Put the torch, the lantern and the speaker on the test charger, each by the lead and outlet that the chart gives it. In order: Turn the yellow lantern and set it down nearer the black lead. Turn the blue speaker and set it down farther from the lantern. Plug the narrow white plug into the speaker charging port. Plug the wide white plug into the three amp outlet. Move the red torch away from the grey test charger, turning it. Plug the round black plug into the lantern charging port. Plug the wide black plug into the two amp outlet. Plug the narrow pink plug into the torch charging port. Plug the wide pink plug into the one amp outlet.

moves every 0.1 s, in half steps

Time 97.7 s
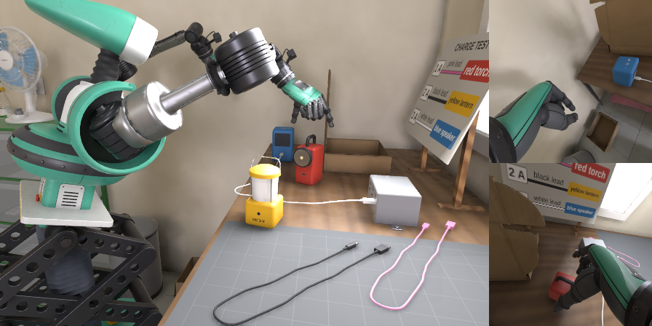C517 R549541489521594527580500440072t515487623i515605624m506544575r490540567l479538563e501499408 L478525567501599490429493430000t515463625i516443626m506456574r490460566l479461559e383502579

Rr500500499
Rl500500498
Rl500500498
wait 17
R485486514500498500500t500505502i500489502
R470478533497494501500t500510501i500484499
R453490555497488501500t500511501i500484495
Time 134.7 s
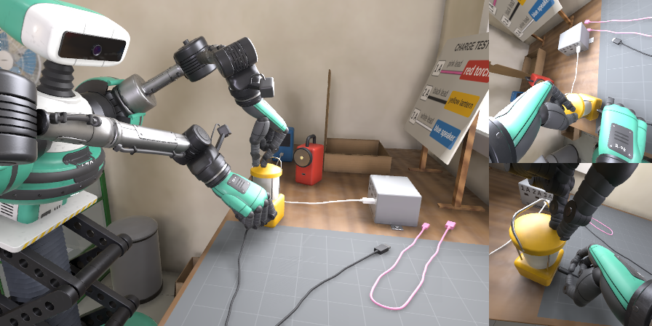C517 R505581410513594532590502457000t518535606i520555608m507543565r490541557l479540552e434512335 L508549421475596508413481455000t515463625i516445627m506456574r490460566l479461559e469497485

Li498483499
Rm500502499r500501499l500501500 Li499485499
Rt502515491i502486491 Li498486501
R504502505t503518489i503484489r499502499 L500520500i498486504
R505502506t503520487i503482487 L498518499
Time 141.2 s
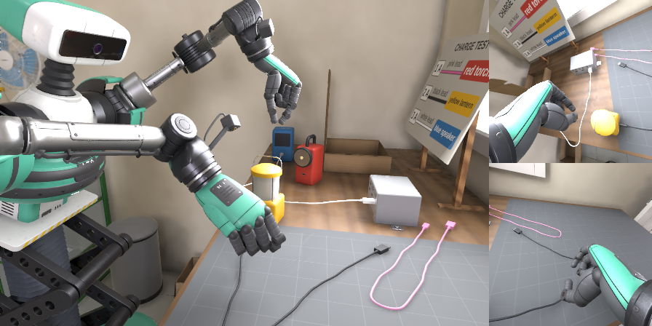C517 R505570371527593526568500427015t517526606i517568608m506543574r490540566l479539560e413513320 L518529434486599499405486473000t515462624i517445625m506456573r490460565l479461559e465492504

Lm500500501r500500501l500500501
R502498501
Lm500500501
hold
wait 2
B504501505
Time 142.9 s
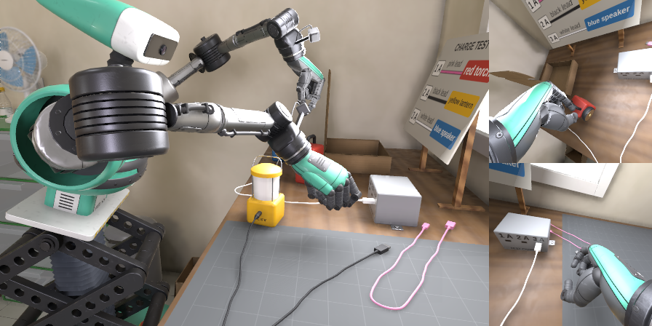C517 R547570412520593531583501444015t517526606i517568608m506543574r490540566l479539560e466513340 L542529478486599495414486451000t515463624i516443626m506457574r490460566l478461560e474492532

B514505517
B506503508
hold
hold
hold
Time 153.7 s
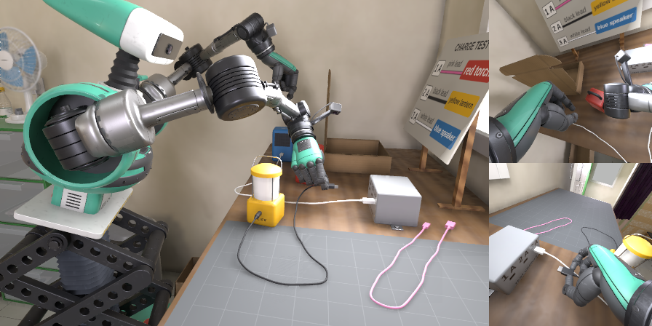C517 R550574440538591484474494404004t518534606i518560608m506546562r490544556l477542551e496511405 L529525498498599489406494467000t515463624i516443626m506457574r490460566l478461560e457498562

R525514495497506501500
R521512498497506501500
R517508497
R510506500
R506502499t501511494m500500501
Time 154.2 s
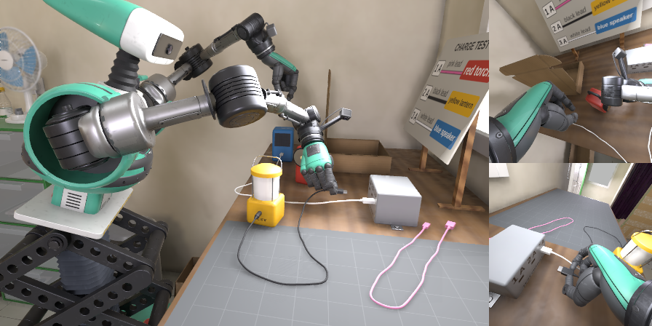C517 R555577439537591481470492405004t518534606i518560608m506546562r490544556l477542551e496515409 L529525498498599489406494467000t515463624i516443626m506457574r490460566l478461560e457498562

hold
hold
R498500499500502500500
hold
hold
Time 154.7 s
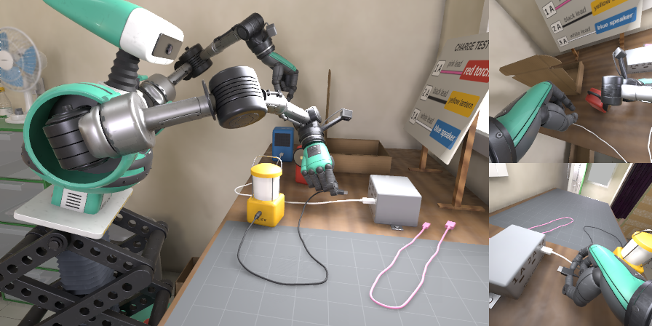C517 R555577439537591481469492405004t518533606i518560608m506546563r490544556l477542551e496515409 L529525498498599489406494467000t515463624i516443626m506457574r490460566l478461560e457498562

R508498498
R517498497
R526498494500498500500
R532500493e503524502
R535500492499498497500e505530503
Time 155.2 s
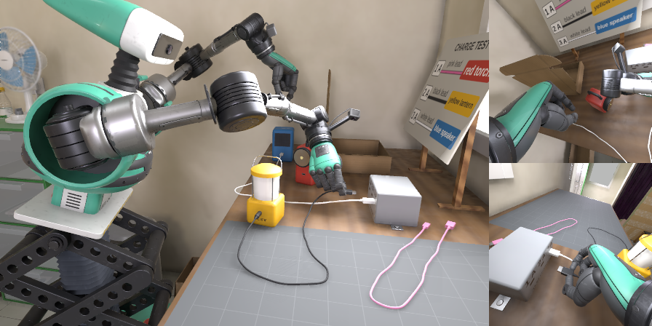C517 R560577438537591481470492405004t518533606i518560608m506546563r490544556l477542551e497517411 L529525498498599489406494467000t515463624i516443626m506457574r490460566l478461560e457498562

R533500491t501513493i503487492e503530502
R529498493499498497500i503487493e501520506
R522500493t500511494i502488493e501518506
R515500496e501514506
R509498497e501512503
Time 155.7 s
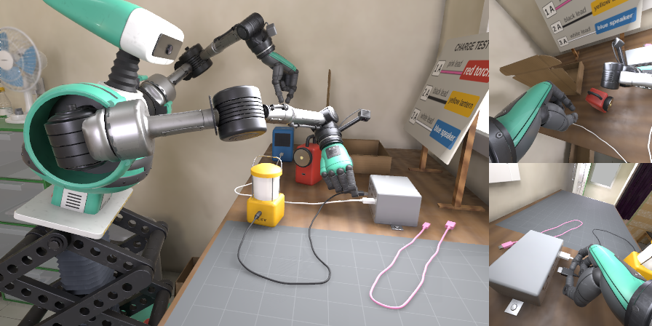C517 R567577436538591481471492405004t517533606i518560608m506546563r490544556l477542551e497523412 L529525498498599489406494467000t515463624i516443626m506457574r490460566l478461560e457498562

R506498499
hold
R500500500
hold
hold
R501498498501504498500
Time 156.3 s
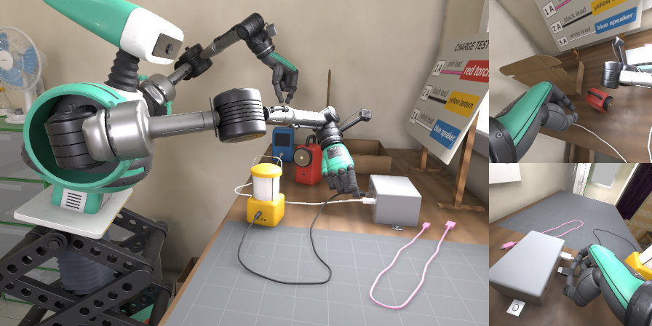C517 R568577436538591481471492405004t517533606i518560608m506546563r490544556l477542551e497524413 L529525498498599489406494467000t515463624i516443626m506457574r490460566l478461560e457497562

R504498498499508497500
R503500499499506497500
R500500500
hold
hold
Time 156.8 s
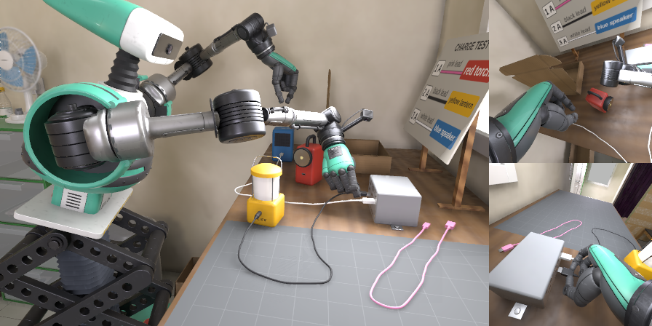C517 R568577436539590480467493406004t517533606i518560608m506546563r490544556l477542551e497525414 L529525498498599489406494467000t515463624i516443626m506457574r490460566l478461560e457497562

hold
R500500500500502500500e501510498
R503500499e500514500
R503500499500502500500e501514503
R503498499e500508500
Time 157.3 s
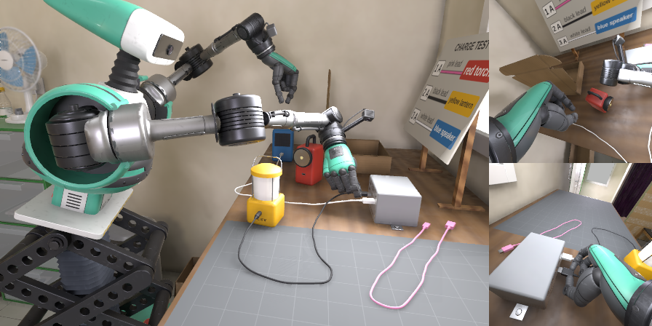C517 R569577436538590479466493406004t517533606i518560608m506546563r490544556l477542551e497527414 L529525498498599489406494467000t515463624i516443626m506457574r490460566l478461560e457498562

R501500498e500508500
R504500498e500508500
Re499508502
R503500499
R506498499
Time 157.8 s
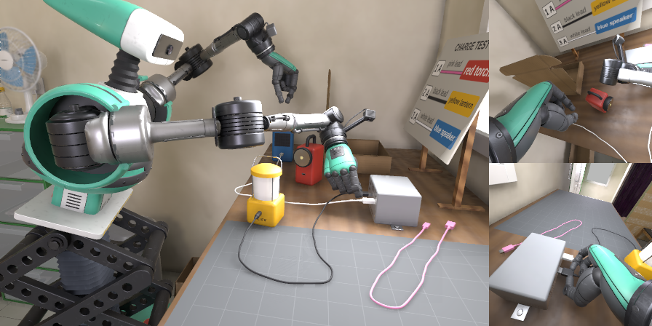C517 R569577436538590479466493406004t517533606i518560608m506546563r490544556l477542551e497529414 L529525498498599489406494467000t515463624i516443626m506457574r490460566l478461560e457498561

R506500499
R506500499t503514493i503486492
Rt503517491i503484490
Rt504519489i504482488
Rt504521487i503480486
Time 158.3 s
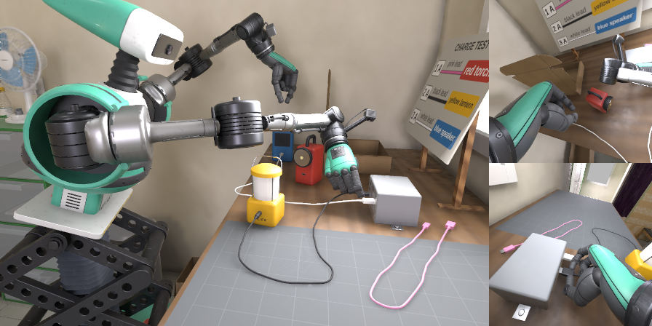C517 R570577436539590479466493406004t516534606i519560608m506546563r490544556l477542551e497529415 L529525498498599489406494467000t515463624i516443626m506457574r490460566l478461560e457498562

Rt504523485i503478484
Rt505524484i506477483
hold
Ri505477483
hold
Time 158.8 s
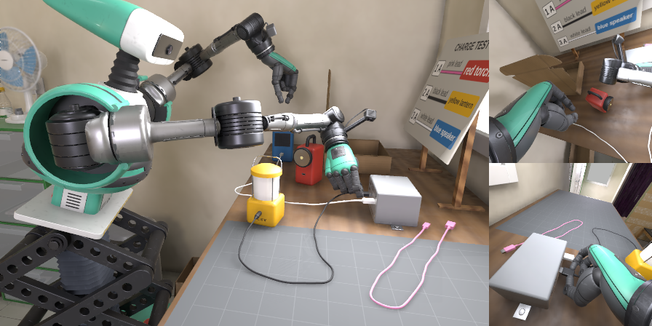C517 R570577436539590479466493406004t517534606i518560608m506546563r490544556l477542551e497529416 L529525498498599489406494467000t515463624i516443626m506457574r490460566l478461560e457498562

R507500497503498499500
R509500497
R512500496503496499500
R512502496500494500500
R515502496
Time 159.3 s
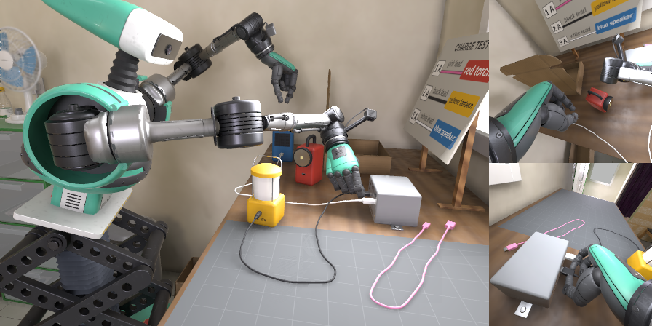C517 R571577436539590482469494405004t518534606i518560608m506546563r490544556l477542551e497529415 L528525498498599489406494467000t515463624i516443626m506457574r490460566l478461560e457498562

R516500494500496500500
R516500494500496500500
R516500494
hold
hold
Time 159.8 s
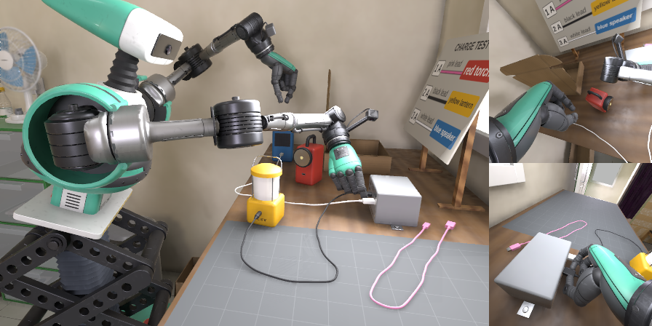C517 R572577436539590482471494405004t517534606i518561608m506546563r490544556l477542551e497529415 L528525498498599489406494467000t515463624i516443626m506457574r490460566l478461560e457498561

R504500498
R500500500500500500500t503519489i504481488
R500500500t501507497i501493497
R500500500t500499500i500501500
hold
